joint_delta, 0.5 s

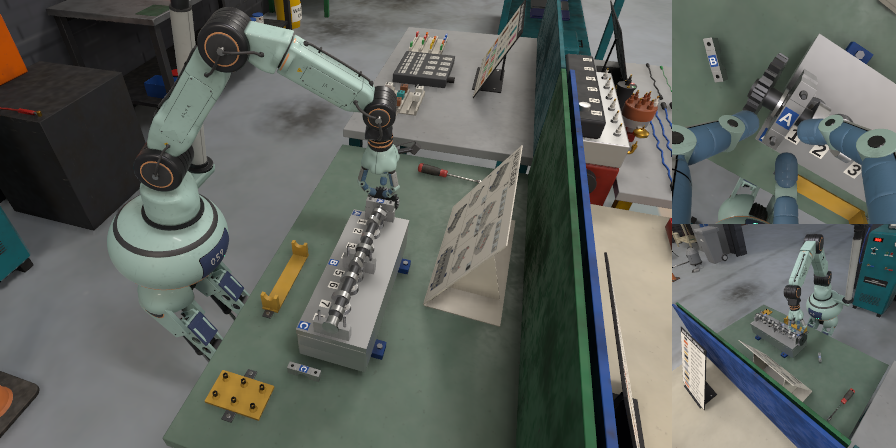R joints -15 22 92 7 56 100, 491 170 217, 1 15 -99, 1 -99 -15, 30, tips 0 -30 146, 16 11 144, -16 11 144. Torso joints 266. Base. Camera 714 -770 945, -26 70 -66, 94 33 -2

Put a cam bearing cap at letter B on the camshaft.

R398548432478553369509t500502500i508503502m493503501
